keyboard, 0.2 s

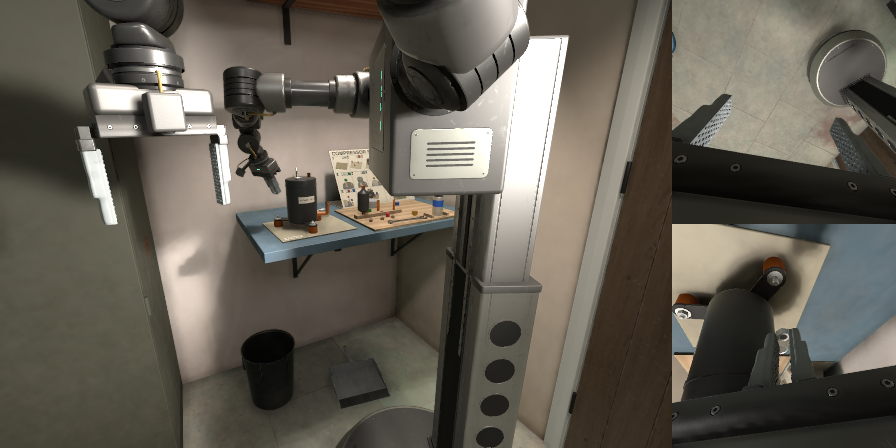R -234 206 1173, 29 89 36, -77 0 63, 13. L -191 73 352, 0 100 0, 74 0 68, 110. Base. Camera 356, -1 28 96, 100 3 0

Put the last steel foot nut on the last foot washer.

R> f37 s2 x4
